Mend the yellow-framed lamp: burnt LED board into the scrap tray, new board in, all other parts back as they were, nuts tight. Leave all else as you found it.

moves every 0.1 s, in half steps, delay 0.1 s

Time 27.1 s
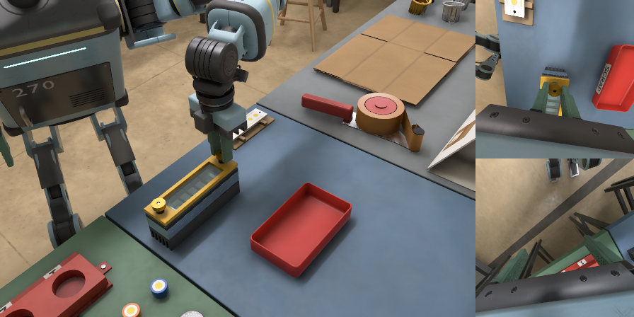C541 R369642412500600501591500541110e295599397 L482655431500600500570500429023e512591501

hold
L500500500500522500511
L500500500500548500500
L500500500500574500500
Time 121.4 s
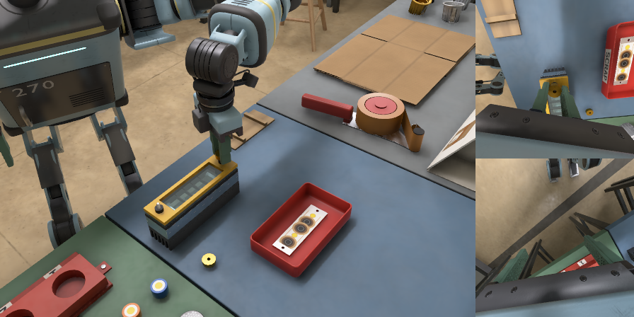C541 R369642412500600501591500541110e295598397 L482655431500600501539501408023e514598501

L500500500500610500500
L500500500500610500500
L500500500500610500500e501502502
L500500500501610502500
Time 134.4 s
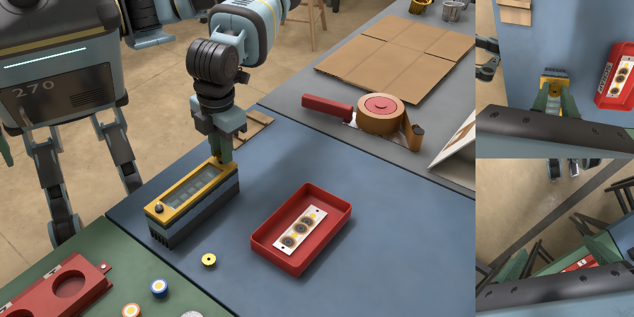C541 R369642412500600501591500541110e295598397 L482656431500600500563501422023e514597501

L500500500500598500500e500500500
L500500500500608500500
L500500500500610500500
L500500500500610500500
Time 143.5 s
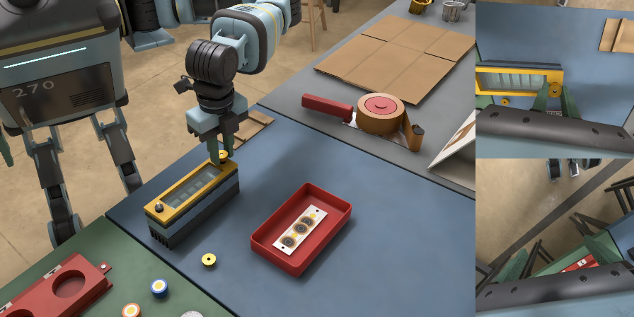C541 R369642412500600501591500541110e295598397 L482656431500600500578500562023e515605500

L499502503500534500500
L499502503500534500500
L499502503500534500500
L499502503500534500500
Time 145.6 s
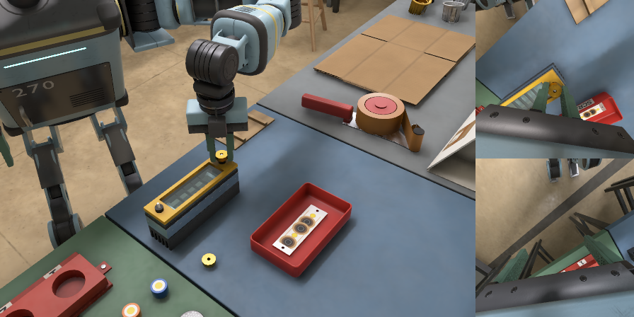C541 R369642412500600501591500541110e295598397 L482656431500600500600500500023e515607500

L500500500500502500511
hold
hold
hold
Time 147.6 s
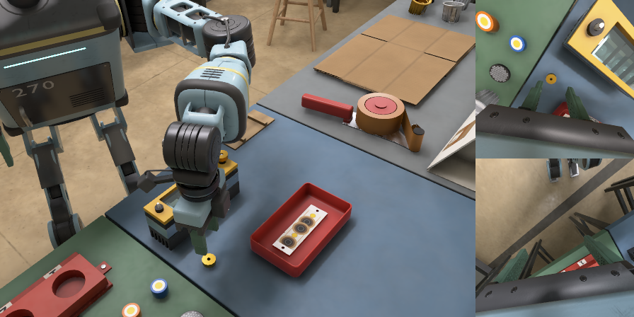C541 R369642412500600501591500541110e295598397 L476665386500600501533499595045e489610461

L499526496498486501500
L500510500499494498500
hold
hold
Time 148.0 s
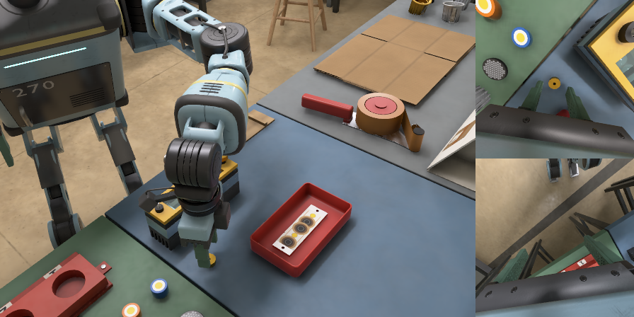C541 R369642412500600501591500541110e295598397 L476671384500600501519499598045e487613460

L500506500500512500500
L499514498501522502500
L499520498501522502500
L499522498500518500500
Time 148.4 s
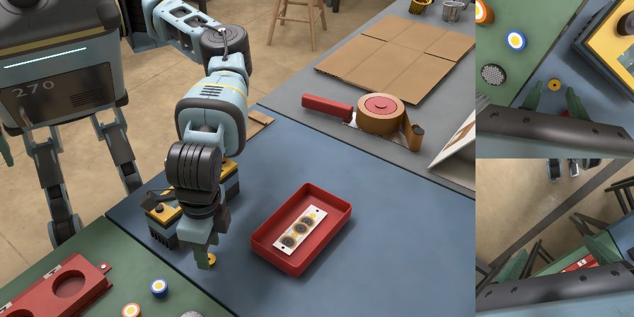C541 R369642412500600501591500541110e295598397 L475673383500600501529499596045e487614459

L500522500500512500500
L500520500500504500500
L500514500
L500506500500500500475
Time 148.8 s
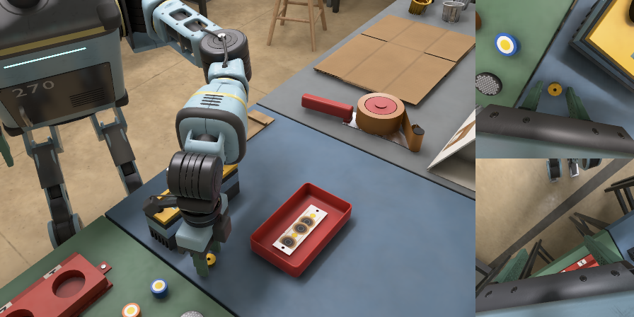C541 R369642412500600501591500541110e295598397 L475678383500600501536499593045e486616459

hold
hold
hold
hold
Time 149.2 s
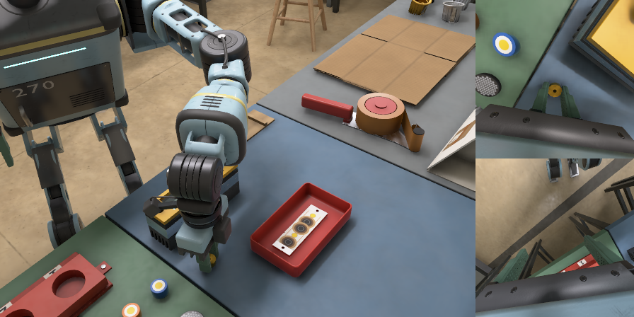C541 R369642412500600501591500541110e295598397 L475678383500600501536499593023e486617459

hold
L500498500500498500495
L500492500500492500500
L500482500500482500500
L500470500500462500500
L498462501500442500500
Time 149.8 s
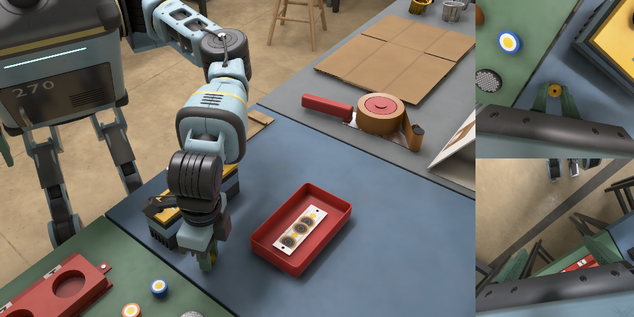C541 R369642412500600501591500541110e295598397 L475677383500600501532499595023e487616459

L498458501500432500500
L500456500500430500500e499468503
L498458501500430500500e499468503
L495458503500428500500e500476500
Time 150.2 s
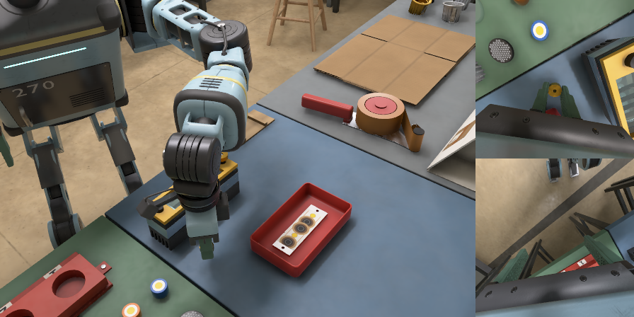C541 R369642412500600501591500541110e295598397 L475667384499600501481499598023e487610460

L490460507500428500500
L487462509500428500500
L485468510502428499500
L482474512502428499500
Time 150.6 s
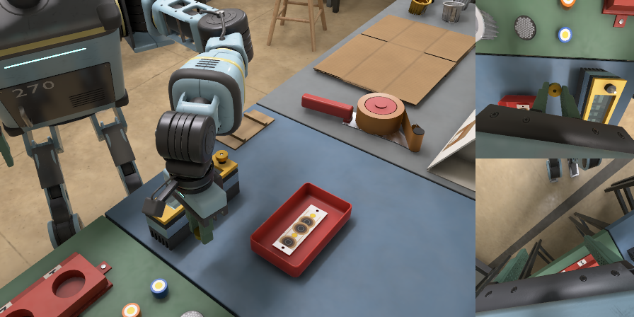C541 R369642412500600501591500541110e295598397 L474660384499600500438499578023e487605461

L478476515500428500500
L476478518500428500500
L473480521500428500500
L470480520500430500500
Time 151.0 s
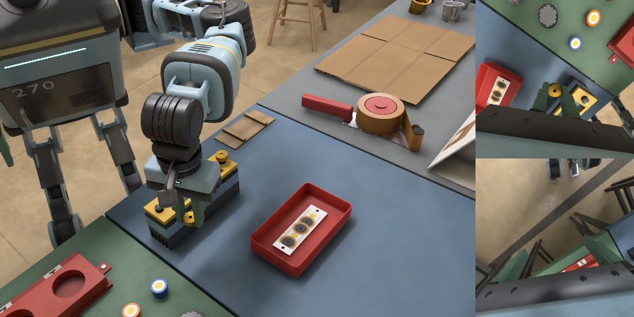C541 R369642412500600501591500541110e295598397 L469653388500600501404499528023e489602462

L469480521500430500500
L469480521500428500500e502476506
L469480521500428500500
L469480521501428502500
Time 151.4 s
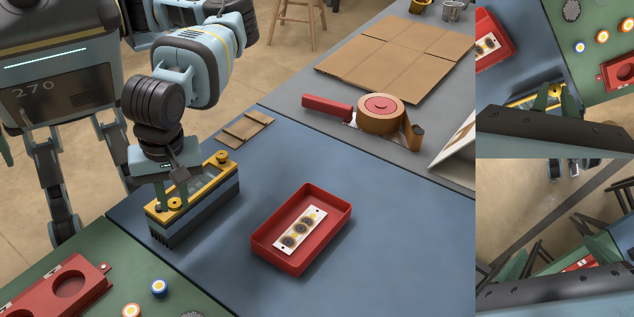C541 R369642412500600501591500541110e295598397 L462649393500600500403500474023e490598465

L470482520503430501500
L472482519502434499500
L478486515500448500500
L488492511500466500500
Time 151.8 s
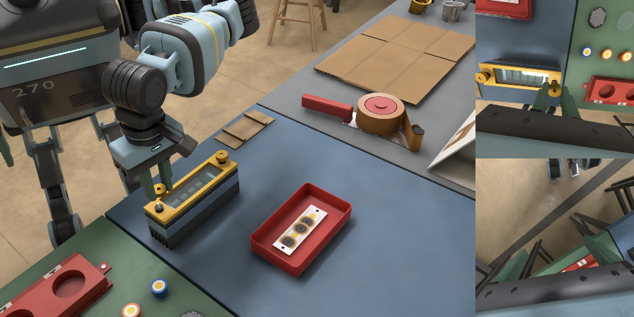C541 R369642412500600501591500541110e295598397 L455644397500600501430501429023e490594466

L495498506500484500500
hold
hold
L500510500
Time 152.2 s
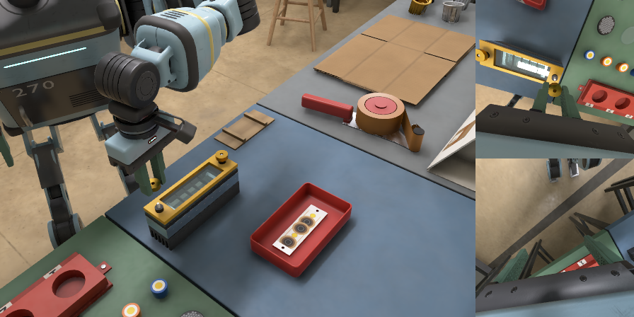C541 R369642412500600501591500541110e295598397 L454644399500600501442500419023e490592467

L500522500500498500500
L502534499
L502540499
L500532500
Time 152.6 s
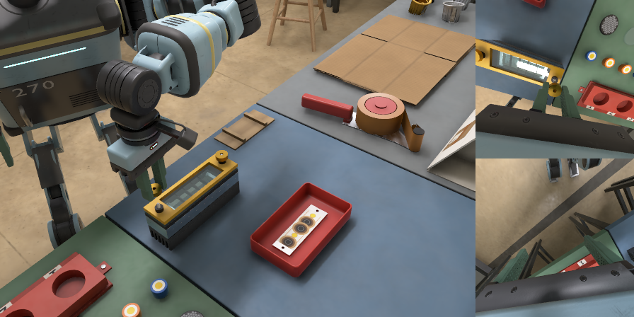C541 R369642412500600501591500541110e295598397 L454648399500600501442500418023e491595466

L500518500
L500512500
L500512500
L500512500
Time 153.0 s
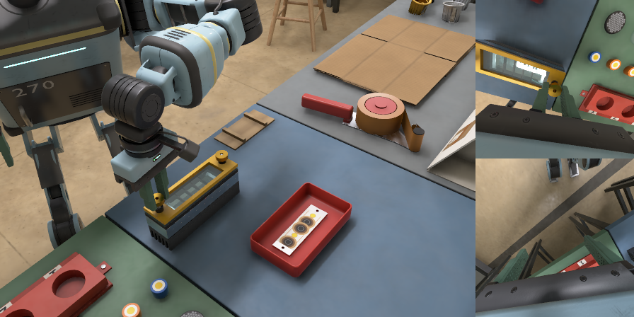C541 R369642412500600501591500541110e295598397 L454653399500600501442500418023e492597466

L500510500e498494501
Le498492501
hold
hold
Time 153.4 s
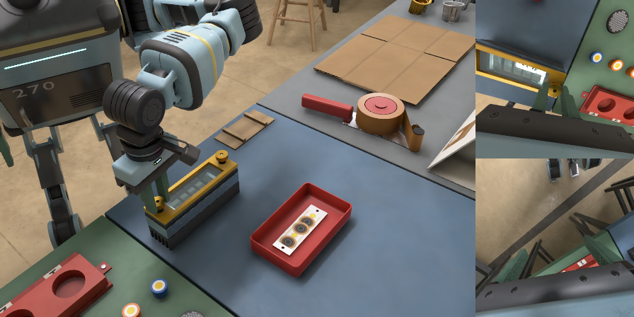C541 R369642412500600501591500541110e295598397 L454655399500600501442500418023e491597466

hold
L500502500500524500500
L500502500500550500500
L500502500500578500500
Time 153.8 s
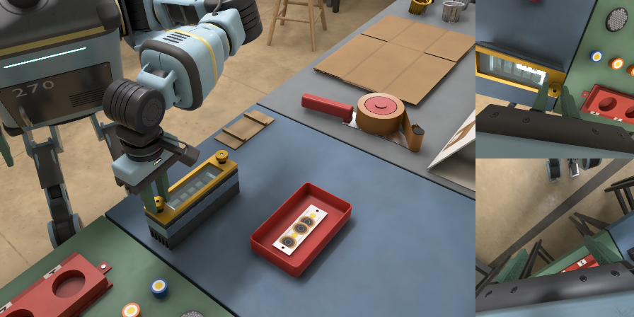C541 R369642412500600501591500541110e295598397 L454655399500600500437500423023e492597466

L500502500500598500500
L500502500500608500500
L500502500500610500500
L500502500500610500500
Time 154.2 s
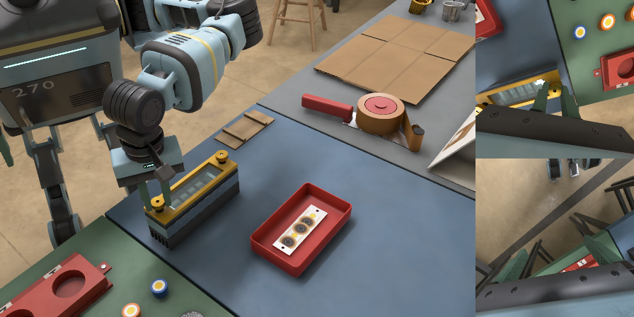C541 R369642412500600501591500541110e295598397 L454655399500600501402500480023e492600466

L500502500501608502500
L500502500501608502500e501504502
L500502500500610500500
L500502500500610500500
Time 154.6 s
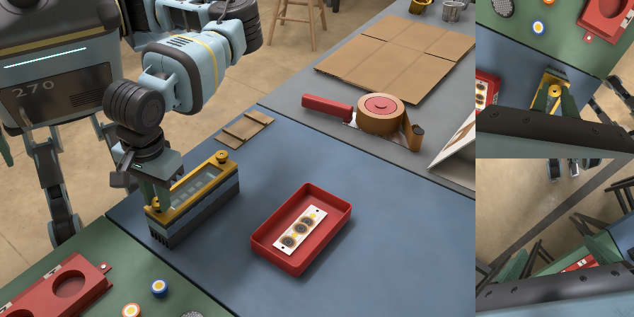C541 R369642412500600501591500541110e295598397 L454655399500600501414499550023e492601466

L500504500501608502500
L500504500501608502500
L500504500500610500500
L500504500500610500500e501502502
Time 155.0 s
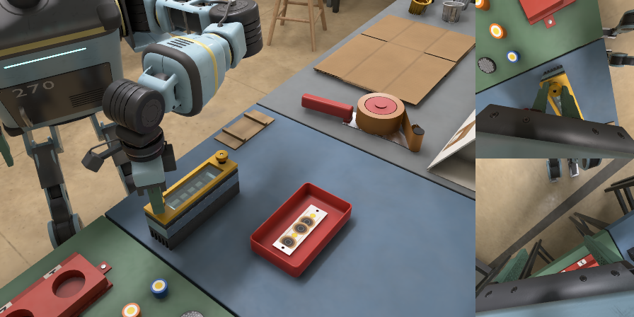C541 R369642412500600501591500541110e295598397 L454655399500600501489499599023e492604465

L500504500501608502500
L500504500501608502500
L500504500500610500500
L500504500500610500500
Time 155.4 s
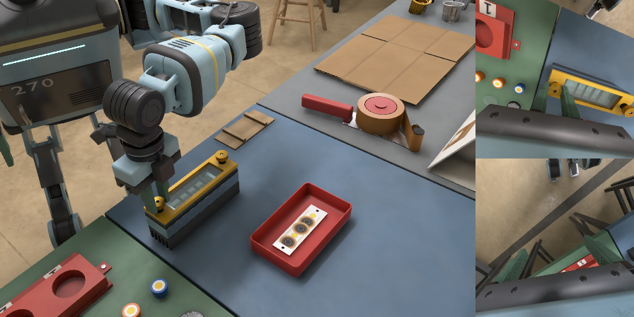C541 R369642412500600501591500541110e295597397 L454655399500600500558500581023e493604465

L500504500501608502500
L500504500501608502500
L500504500500604500500
L500504500500574500500
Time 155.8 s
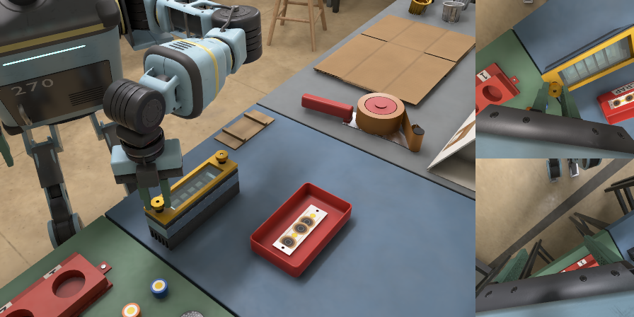C541 R369642412500600501591500541110e295597397 L454655399500600501600500501023e493606465

L500504500500538500511
L500504500500496500500
L500504500500458500500e499490498
L500498500500424500500
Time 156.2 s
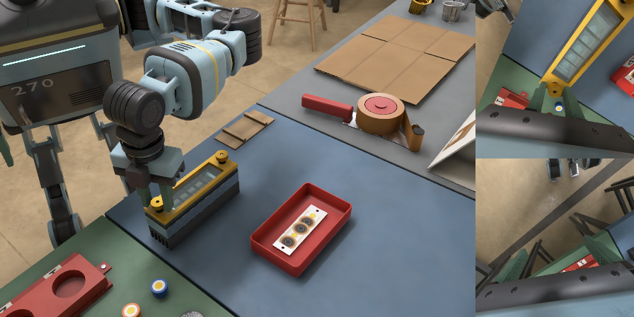C541 R369642412500600501591500541110e295597397 L454656399500600501596500471034e493607465

L500496500500402500500
L500496500500392500500
L500502500500390500500
L500502500500390500500
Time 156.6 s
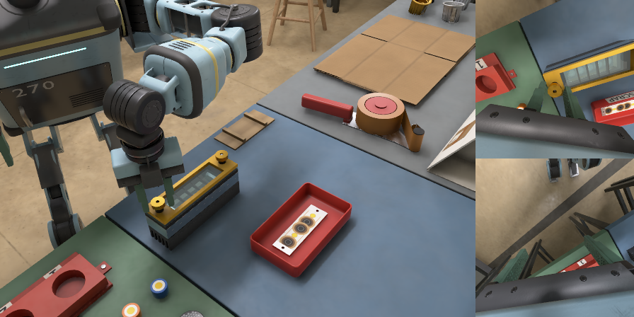C541 R369642412500600501591500541110e295598397 L454655399500600501593500538034e493605465

L500500500500390500500
L500498500500390500500e499486503
L500500500500390500500
L500500500500392500500
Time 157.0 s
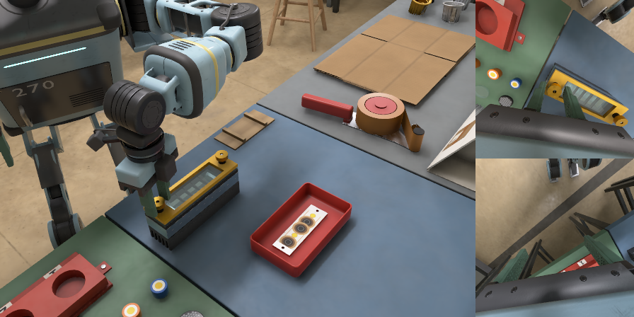C541 R369642412500600501591500541110e295597397 L454655399500600501534500594034e493604465

L500504500502392499500
L500498500500390500500
L498500501500390500500e501490502
L500500500500390500500
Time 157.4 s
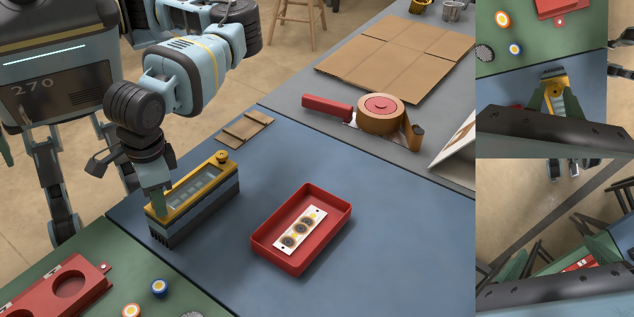C541 R369642412500600501591500541110e295597397 L454655399500600501453499588034e493603466

L499498498499390498500
L500498500500390500500
Re500502500 L500500500500392500500e498488501
L502500499502390499500
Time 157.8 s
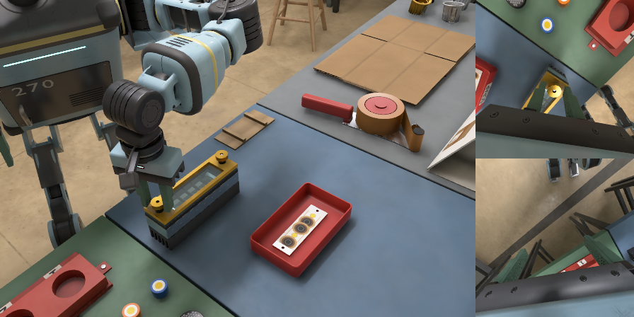C541 R369642412500600501591500541110e295597397 L454655399500600500406500534034e492601466

L500500500500390500500
L500500500500390500500
L500500500500392500500
L500500500500392500500e497482502
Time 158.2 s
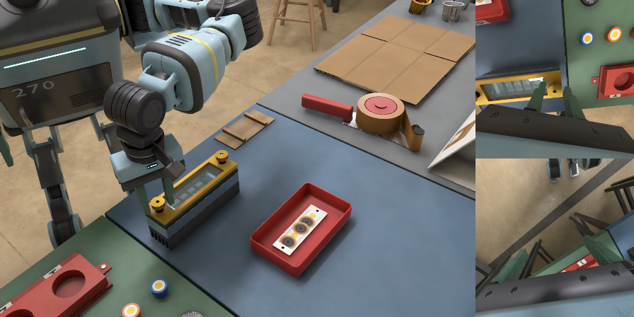C541 R369642412500600501591500541110e295598397 L454655399499600501417500444034e492599466

L500500500502390499500
L500498500502390499500
L500500500500390500500
L500500500500390500500
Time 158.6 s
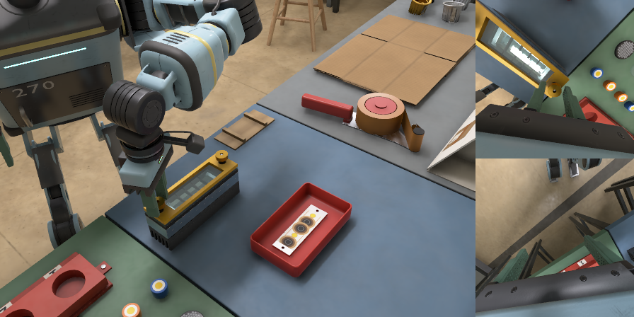C541 R369642412500600501591500541110e295598397 L454655399500600501486501401034e491596466

L500500500500396500486
L500500500500426500500
L500500500500458500500
L500500500500482500500
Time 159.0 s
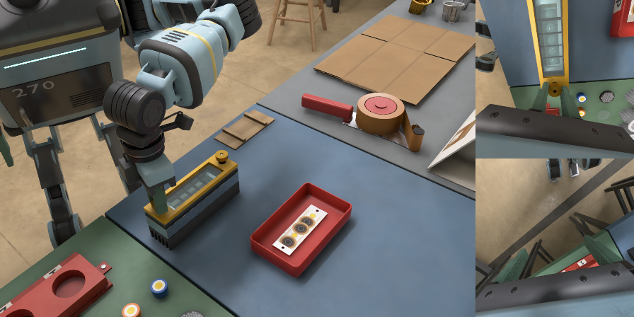C541 R369642412500600501591500541110e295598397 L454655399499600500555501417024e491594466

hold
L500500500500500500495
hold
L500500500500504500500
L500500500500522500500
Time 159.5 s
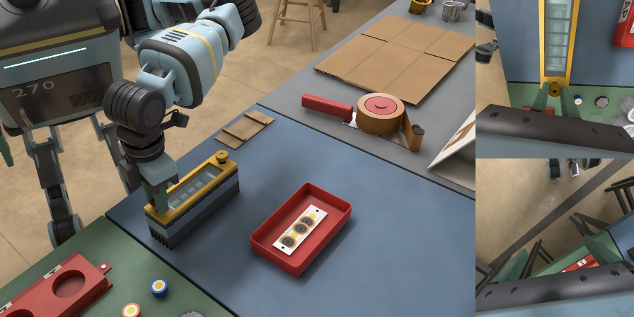C541 R369642412500600501591500541110e295598397 L454655399500600500562501422023e491594466

L500500500500548500500
L500502500500576500500e502506499
L500502500500598500500
L500502500500608500500
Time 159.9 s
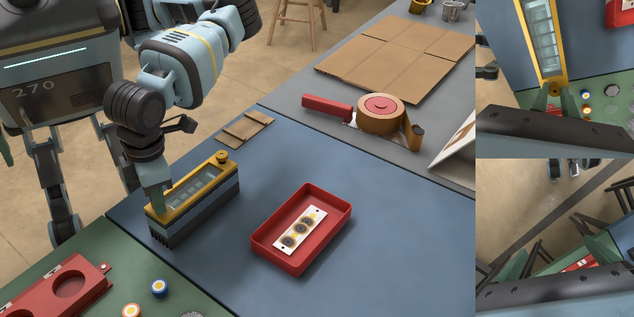C541 R369642412500600501591500541110e295597397 L454655399500600500540501408023e491595466

L500502500500610500500
L500502500500610500500
L500502500500610500500e502508499
L500502500500610500500
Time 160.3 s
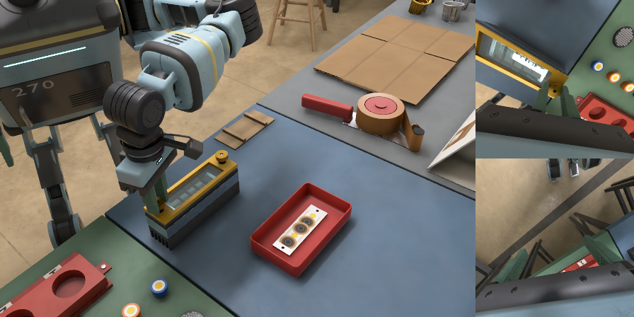C541 R369642412500600501591500541110e295597397 L454655399500600501451500413023e492598466

L500502500500608500500
L500502500500608500500
L500502500500610500500
L500502500500610500500
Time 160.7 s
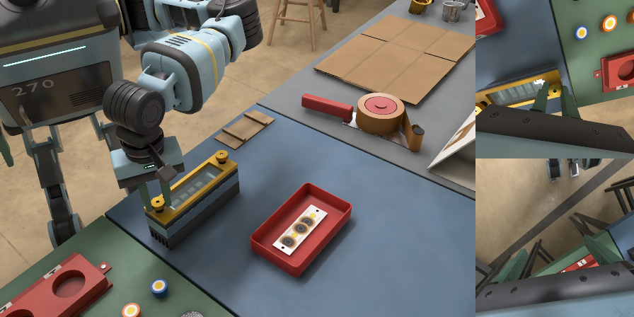C541 R369642412500600501591500541110e295597398 L454655399500600501405500468023e492600466

Re500502500 L500502500501610502500e500504500
L500502500501610502500
L500502500500610500500
L500502500500610500500
